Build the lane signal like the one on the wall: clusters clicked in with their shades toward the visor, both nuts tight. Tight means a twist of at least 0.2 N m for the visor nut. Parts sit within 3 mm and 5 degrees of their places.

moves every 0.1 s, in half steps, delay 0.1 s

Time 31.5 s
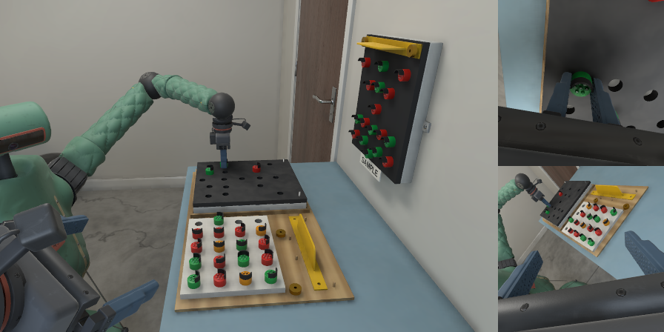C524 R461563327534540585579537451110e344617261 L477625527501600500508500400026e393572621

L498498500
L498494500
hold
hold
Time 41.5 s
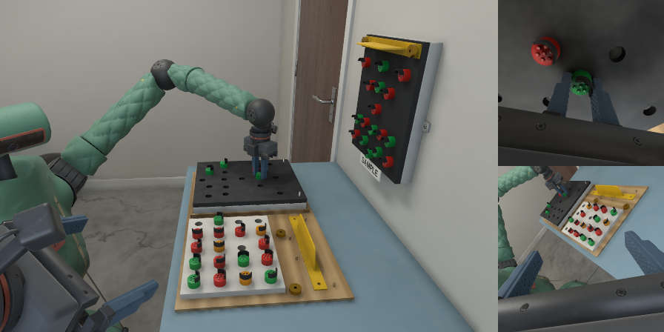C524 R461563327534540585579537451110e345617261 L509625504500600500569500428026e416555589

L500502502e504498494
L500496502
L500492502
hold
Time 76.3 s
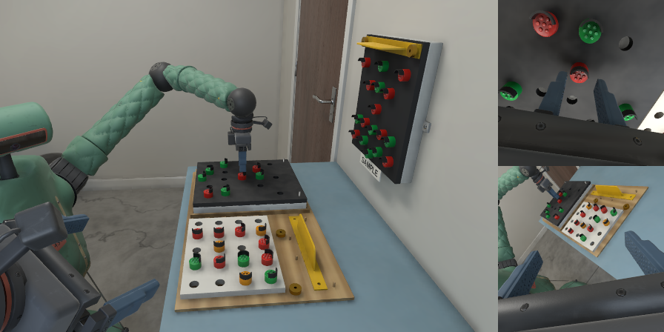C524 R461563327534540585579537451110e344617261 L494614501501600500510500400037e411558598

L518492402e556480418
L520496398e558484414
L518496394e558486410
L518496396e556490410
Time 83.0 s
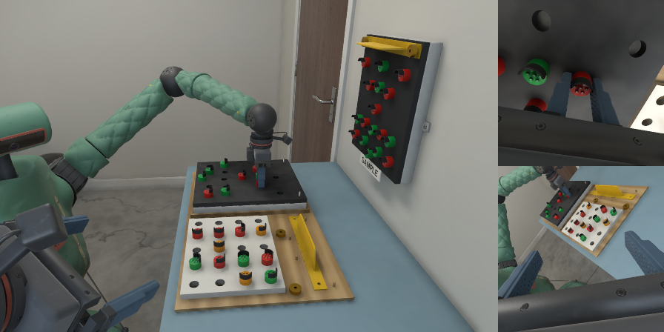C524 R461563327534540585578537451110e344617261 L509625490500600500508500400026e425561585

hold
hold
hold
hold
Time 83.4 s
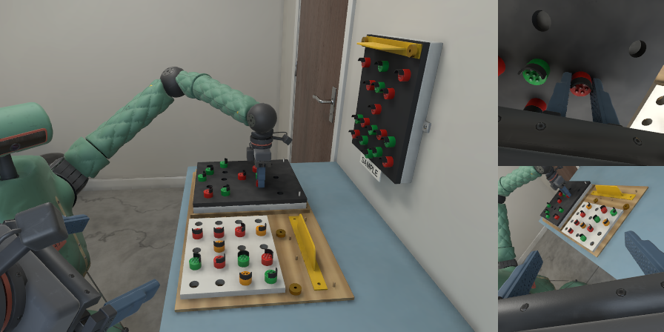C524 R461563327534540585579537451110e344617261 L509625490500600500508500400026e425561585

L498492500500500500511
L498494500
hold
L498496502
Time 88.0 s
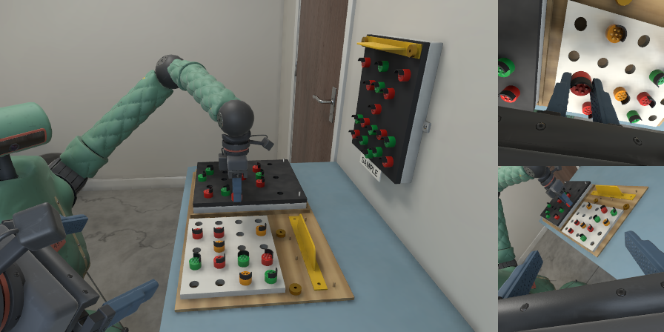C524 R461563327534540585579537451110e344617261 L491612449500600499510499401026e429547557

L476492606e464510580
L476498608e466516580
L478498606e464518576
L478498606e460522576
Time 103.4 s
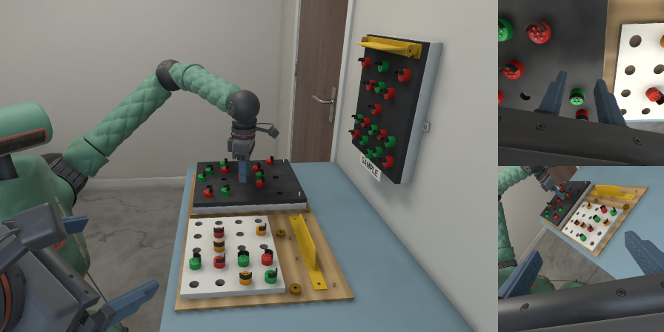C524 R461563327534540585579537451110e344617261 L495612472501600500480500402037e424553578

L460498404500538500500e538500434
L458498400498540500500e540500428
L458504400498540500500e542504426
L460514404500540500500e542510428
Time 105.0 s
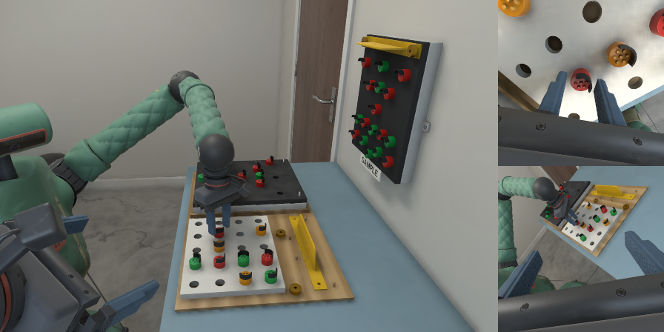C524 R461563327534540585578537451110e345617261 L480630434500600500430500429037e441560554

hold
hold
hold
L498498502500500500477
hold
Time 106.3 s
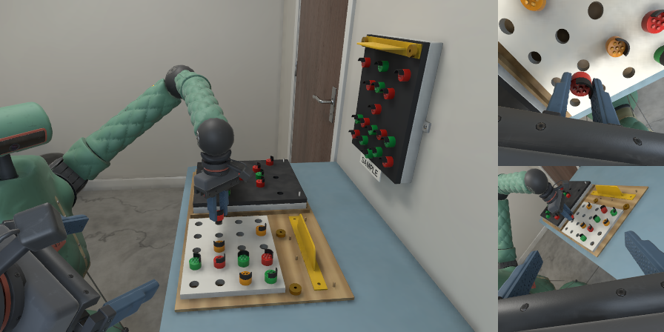C524 R461563327534540585579537451110e344617261 L480618436500600500435500424026e436554555

L500472584500460500500e464486552
L500484588500462500500e466494556
L500492592500460500500e464496560
L496496590500460500500e462498558
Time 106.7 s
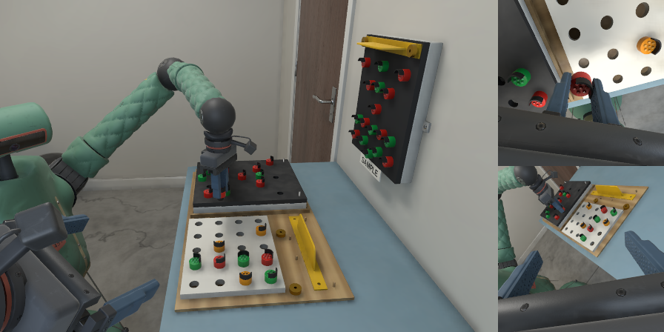C524 R461563327534540585579537451110e344617261 L480611452500600500460500409026e427550567

L494498590500460500500e460498556
L490496592500460500500e458500556
L488496590500462500500e458500554
L484498590500460500500e454502556
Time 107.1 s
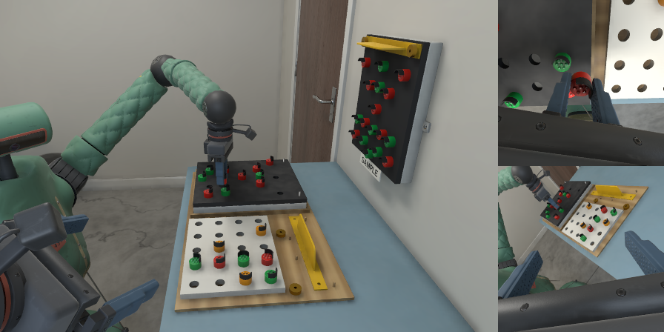C524 R461563327534540585579537451110e344617261 L480611470500600500487500401026e417549581

L480498588500460500500e452504554
L476498588500460500500e450506554
L476496588500462500500e450506552
L474496588500460500500e446508552
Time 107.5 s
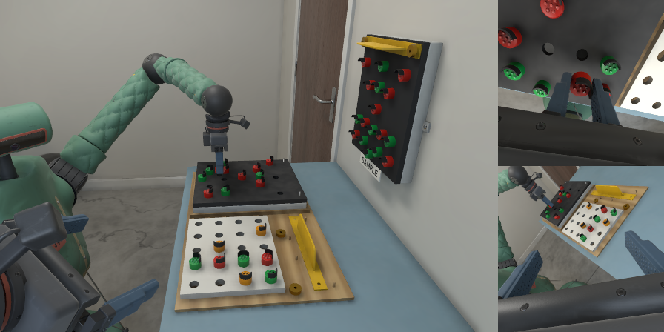C524 R461563327534540585579537451110e344617261 L476611489501600499516499401026e406550594

L470498588500460502500e444510550
L468498586500460502500e444512548
L468498584502462500500e444514548
L470498584502462500500e446518548
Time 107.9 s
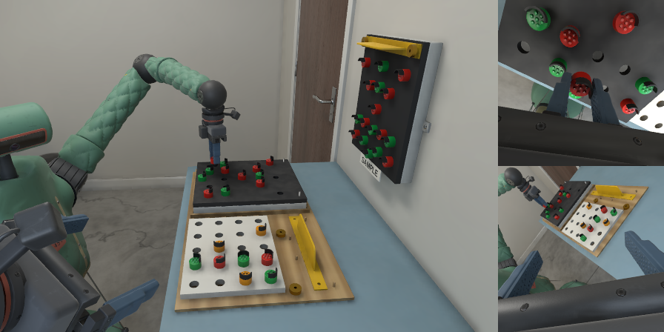C524 R461563327534540585579537451110e344617261 L471611507500600499544499410026e392552607

L470502584500460500500e446522548
L472510578500462500500e462542552
L478512560500472500500e480550544
L488506528500486500500e498530520
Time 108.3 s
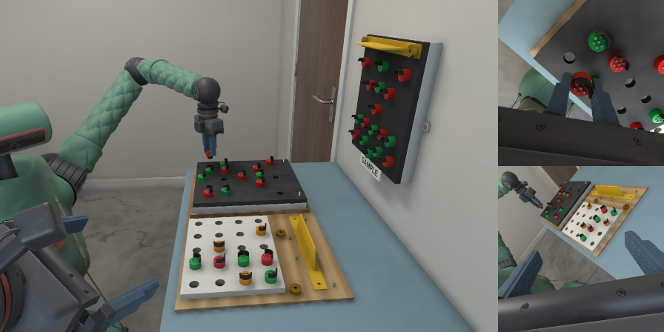C524 R461563327534540585579537451110e344617261 L465612524501600500567499426026e380558618

hold
hold
hold
L500528504
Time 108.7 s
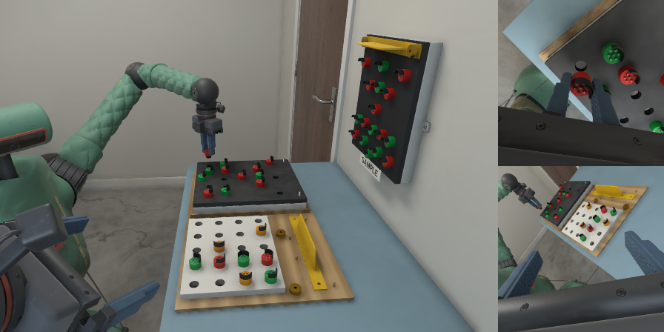C524 R461563327534540585578537451110e344617261 L464613527500600500572500430026e379562621

L502554506
L502554504
L498534502e512506498
L496526500e510500496
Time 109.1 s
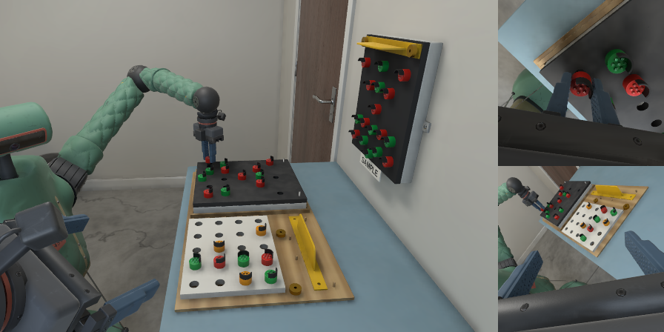C524 R461563328534540585579537451110e344617261 L464622528500600500572500430026e381566623

L498532500
L500526500
L498528500
L498530500
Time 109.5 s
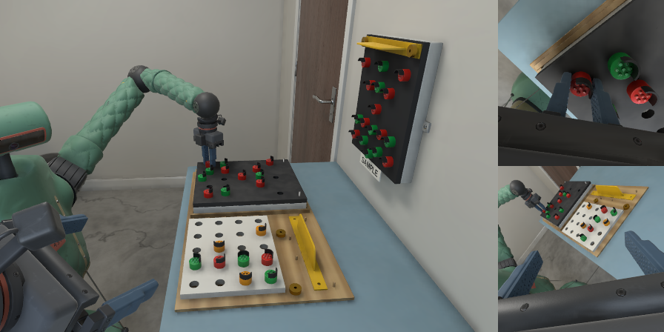C524 R461563327534540585579537451110e344617261 L464625528500600500572500430026e381566623

hold
hold
hold
L498514500
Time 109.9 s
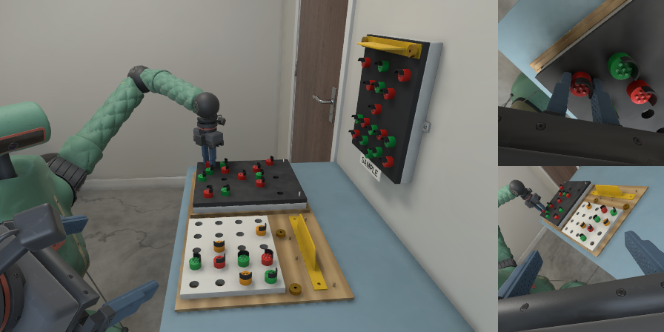C524 R461563327534540585579537451110e344617261 L464625528501600500572500430026e382566623

L498502500
L498496500
L498494500
L498492500
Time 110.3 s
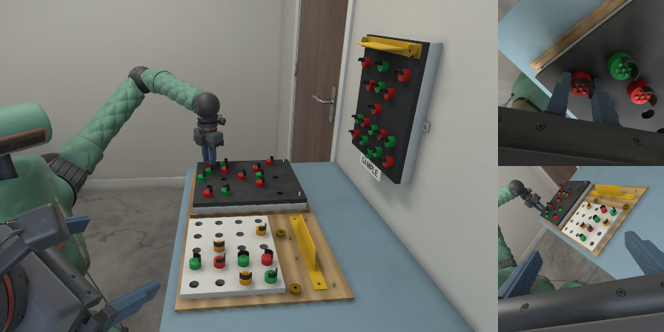C524 R461563327534540585578537451110e345617261 L464625528500600500572500430026e382566623

hold
hold
L498494500500500500511
hold
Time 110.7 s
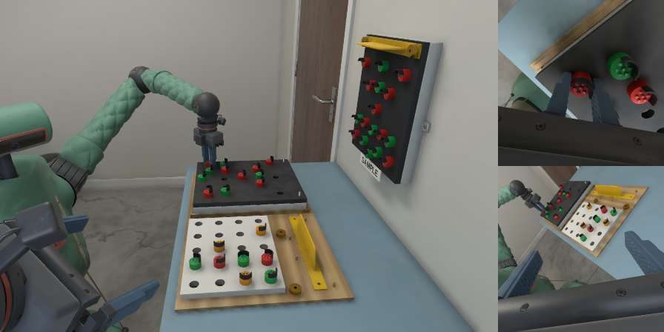C524 R461563327534540585579537451110e344617261 L464625528500600500572500430026e381566623

hold
hold
hold
L498492502e502494494
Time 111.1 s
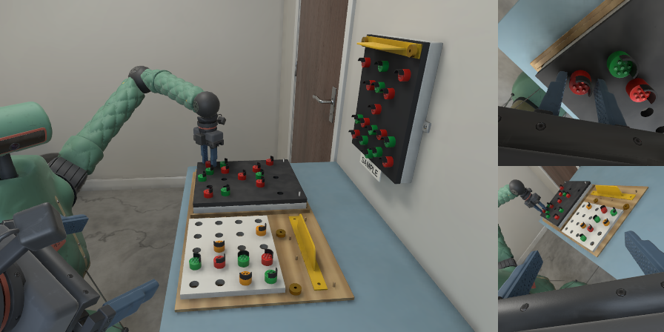C524 R461563327534540585579537451110e344617261 L464624527500600500572500430037e382566623

L498456502e496482490
L500424494e496470482
L510434458498492500500e522456460
L520468420500484500500e552446436
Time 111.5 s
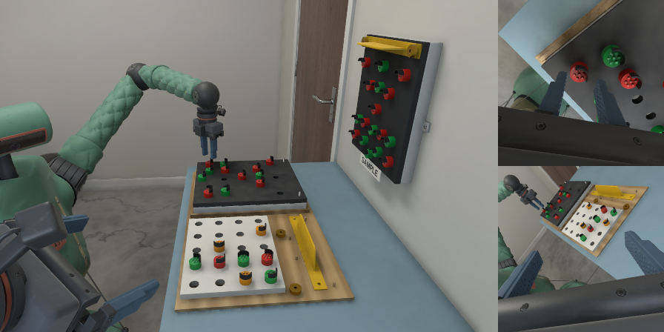C524 R461563327534540585579537451110e344617261 L464614526500600500572500431037e380563621

L528488396500480500500e568442420
L528496390500478500500e570444412
L528498392498478500500e568450410
L528498392498480498500e566454406
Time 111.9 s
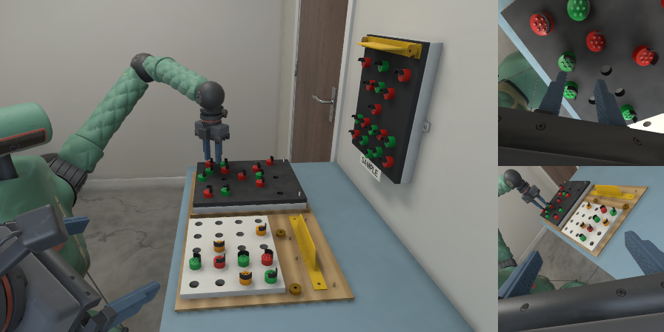C524 R461563327534540585578537451110e344617261 L470612504500600500582500442037e391551606

L528498392498480498500e566460404
L528498390500478500500e564462398
L530498392500478500500e562466396
L530498390498478498500e558472394
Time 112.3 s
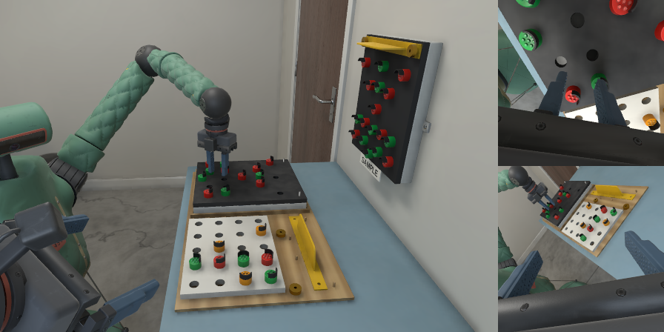C524 R461563327534540585579537451110e344617261 L476612481500600500590501455037e403542587

L528498388498480498500e556476392
L526496392498480500500e552480390
L528496390500478500500e550484386
L528498392500478498500e546490386
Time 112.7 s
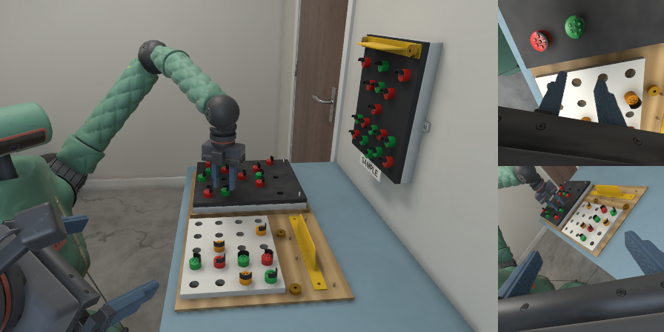C524 R461563327534540585579537451110e344617261 L483612458499600500595501470037e413536565

L530498390500480498500e546494384
L528496392498480498500e542500386
L530498390498478500500e540504382
L528500390498478500500e536510380
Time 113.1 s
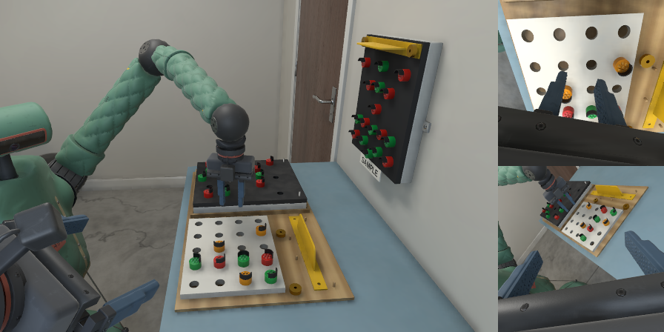C524 R461563327534540585579537451110e344617261 L489612434500600500599500485037e421533542

L528502392500480498500e534514382
L526512398500480498500e534522386
L522536418498480498500e532526404
L514554446498482498500
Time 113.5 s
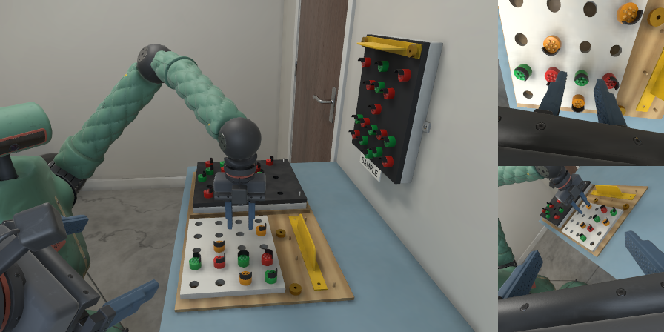C524 R461563327534540585579537451110e345617261 L495614412500600501600500500037e427535519

L506540476
L500514492
hold
hold
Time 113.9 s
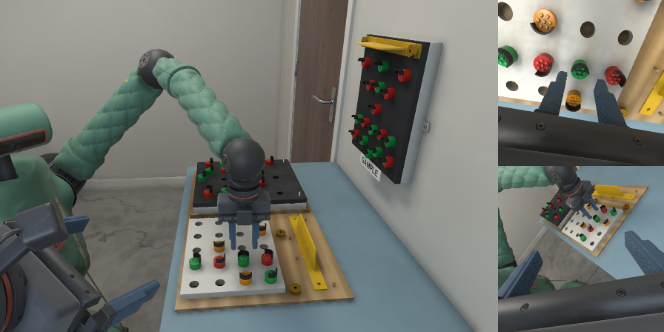C524 R461563327534540585579537451110e345617261 L497622406501600500600499506037e429538511

hold
hold
L498526502500496500500
L498554502500492500500
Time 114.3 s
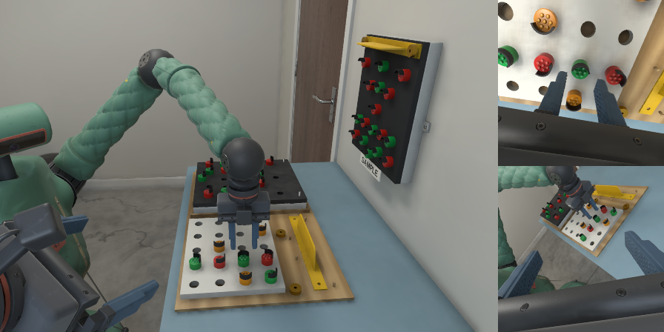C524 R461563327534540585579537451110e345617261 L497622406501600500600499506037e429538511

L498558502e520522480
L498538502
L498514502
hold
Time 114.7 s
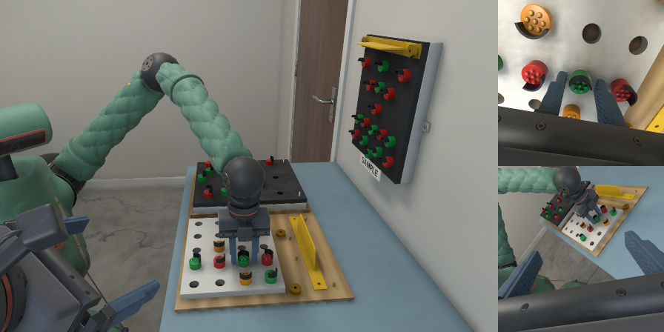C524 R461563327534540585579537451110e345617261 L497632406500600500600500509037e432540510

L498496502
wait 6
L496496502500500500477
hold
hold
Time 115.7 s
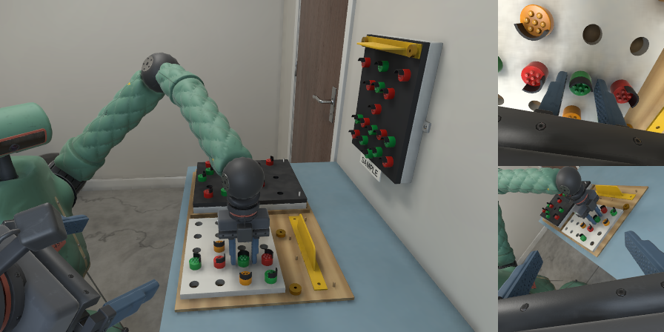C524 R461563327534540585579537451110e345617261 L496632406500600500600500509037e432540510

hold
hold
hold
L498474502
L498436502
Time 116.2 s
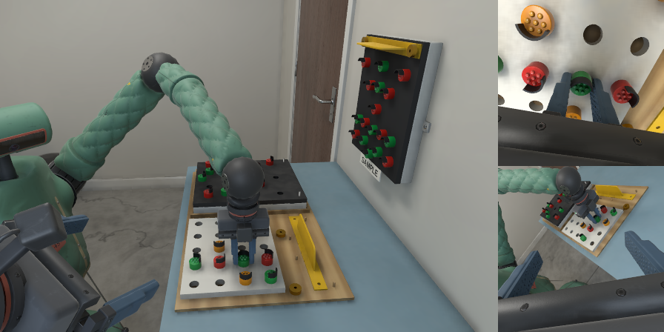C524 R461563327534540585579537451110e345617261 L496632406500600500600500509026e432540510

L496410510500508500500e488486504
L494410526500522500500e490490520
L490430548500534500500e496498544
L486452568500540500500e500502564
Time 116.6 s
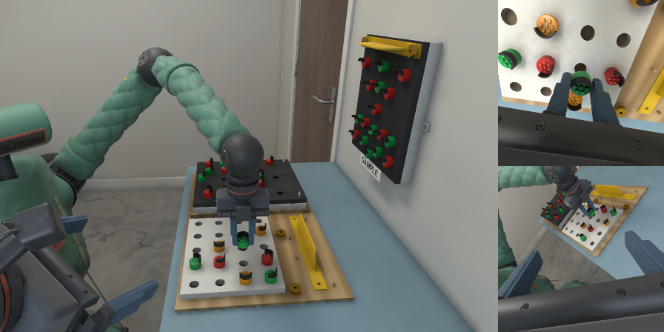C524 R461563327534540585579537451110e344617261 L496618409501600500600499502026e428536514

L484472582500540500500e502506576
L480482588500540502500e502510582
L480492590500540502500e500516582
L480496590500540500500e500518582
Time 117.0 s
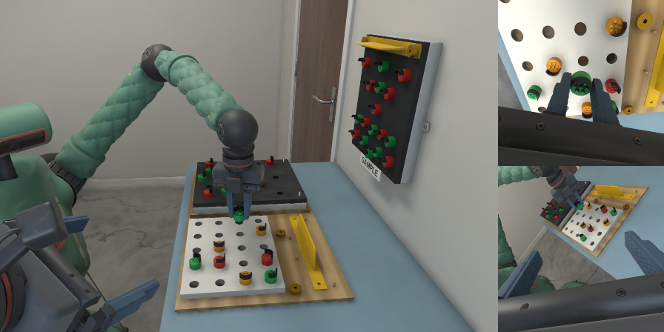C524 R461563328534540585579537451110e345617261 L493611424501600500597499474026e427536531

L482498588500540500500e498520580
L482496590502540500500
L480498592502540500500
L480498588500538500500e494528578
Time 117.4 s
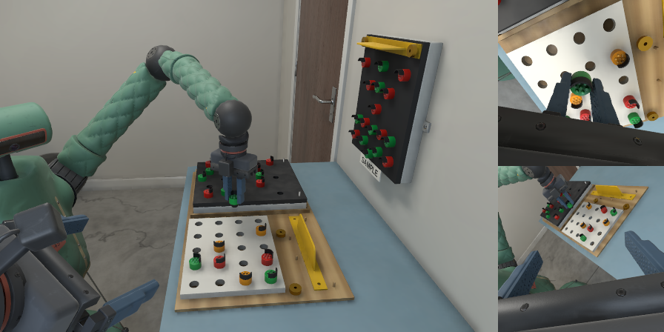C524 R461563327534540585579537451110e344617261 L490611443501600500585499447026e424539551

L480498590500540502500e490528578
L482496588500538500500e488530574
L482498590502538500500e486534576
L482498590502540500500e484536574
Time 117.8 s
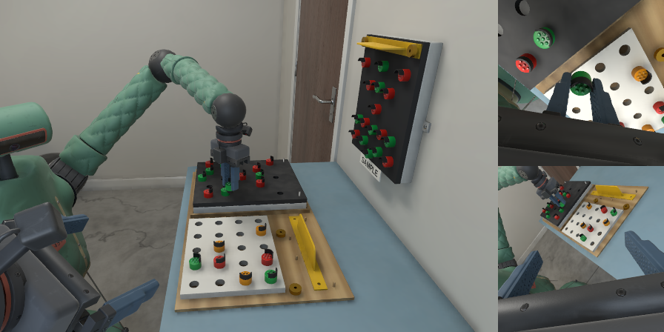C524 R461563327534540585579537451110e344617261 L486611461500600499566499425026e420544570

L480498588500540502500e482536572
L480496590500540500500e478538574
L480498590500538500500e478540572
L482498590502540500500e476540568
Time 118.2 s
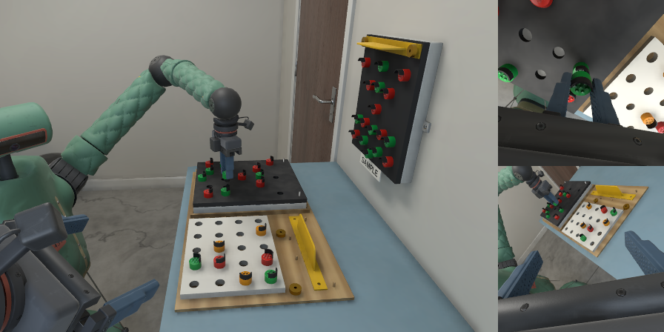C524 R461563327534540585579537451110e344617261 L483611480500600499542499409026e415552587

L482502586502538500500e476540562
L482510582500538500500e474542560
L486512562500528500500
L492506532500514500500
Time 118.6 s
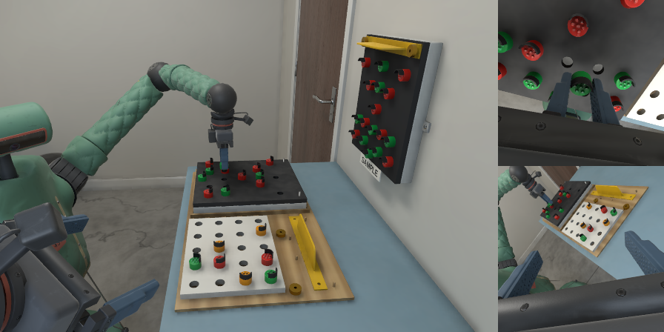C524 R461563327534540585579537451110e344617261 L479612497501600500515500401026e408560602

hold
hold
hold
L500526502500500500500
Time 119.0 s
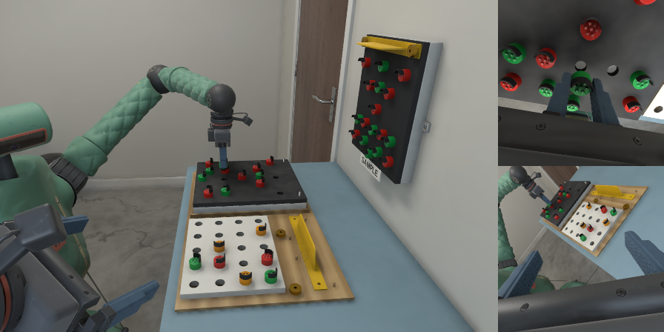C524 R461563327534540585578537451110e344617261 L479613501501600500509500400026e406562605

L502554502
L500554502e520520500
L498532500e512508498
L496524500e512508496
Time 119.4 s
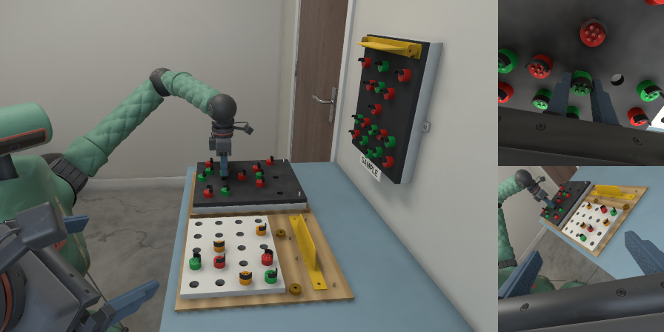C524 R461563328534540585578537451110e344617261 L479622501500600500509500400026e408565606

L498532500e514514498
L500528502e512512496
L500528500
L500530500
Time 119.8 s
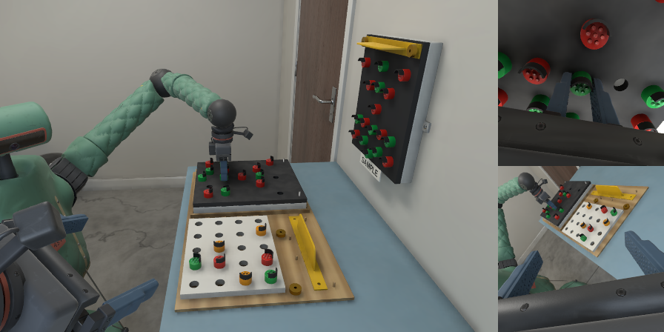C524 R461563327534540585579537451110e344617261 L479625501501600500509500400026e409566607

hold
hold
hold
L500514500
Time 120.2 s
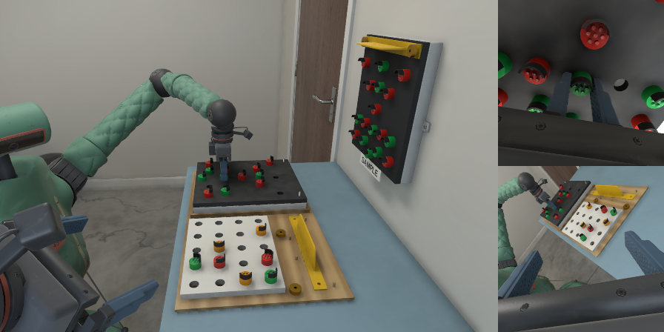C524 R461563327534540585579537451110e345617261 L479625501501600500509500400026e409566606

L500502500
L498496500
L498492500
hold
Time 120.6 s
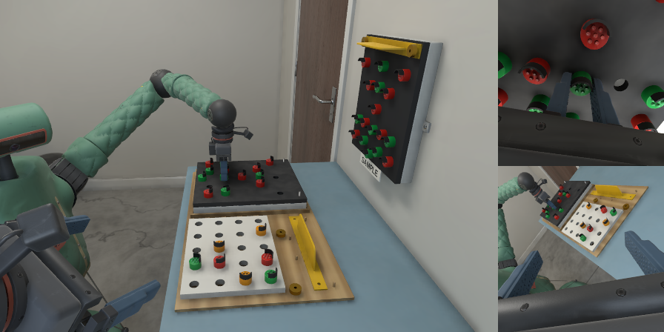C524 R461563327534540585578537451110e345618261 L479625501500600500509500400026e409567606

hold
hold
hold
L500494500500502500511
hold
